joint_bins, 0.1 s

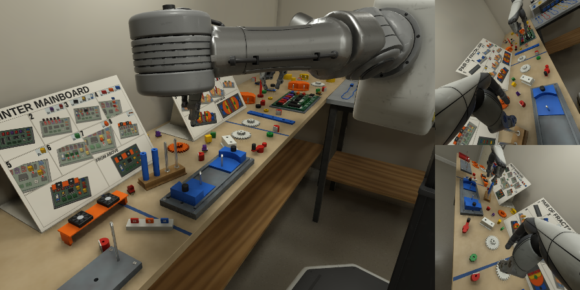R joints 44 62 -47 140 62 -67 27, 503 -137 183, 0 0 -100, 57 82 0, 15, tips 15 28 134, 16 73 135, 7 47 80, -11 44 71. L joints 46 90 -55 137 80 -42 8, 499 275 183, 0 0 -100, -58 82 0, 16, tips 15 -28 134, 16 -73 135, 7 -47 80, -11 -44 71. Torso joints 731. Base. Camera -114 888 533, 58 -68 -45, -76 -65 0

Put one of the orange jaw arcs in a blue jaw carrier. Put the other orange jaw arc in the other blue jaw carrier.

128 128 128 128 128 128 129 38 128 128 128 128 128 128 128 128 128 128 128 128 128 129 128 128 128 129 128 39 128 128 128 128 128 128 128 128 128 128 128 128 128 137 106 124
